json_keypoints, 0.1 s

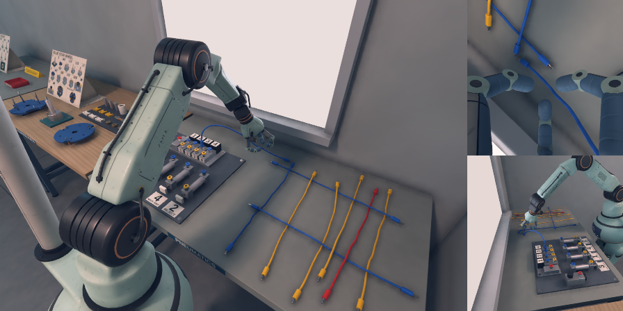R 640 11 102, 31 -38 -87, -1 92 -40, 30, tips 0 -23 132, 20 11 133, -20 11 133. Base. Camera -120 -369 693, 65 46 -60, 57 -82 -1
{"arm": {"points": [603.0, 57.1, 206.5, 640.0, -11.4, 111.8, 639.4, 34.4, 91.7], "thumb": [0.0, -23.2, 132.4], "index": [19.9, 11.5, 132.8], "middle": [-19.8, 11.5, 132.8]}, "base": [0.0, 0.0, 0.000]}

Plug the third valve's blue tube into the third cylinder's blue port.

{"arm": {"points": [616.0, 44.5, 191.6, 658.6, -23.8, 99.2, 650.3, 20.0, 76.5], "thumb": [0.0, -23.1, 132.4], "index": [19.8, 11.4, 132.8], "middle": [-19.7, 11.5, 132.9]}, "base": [0.0, -0.2, 0.000]}
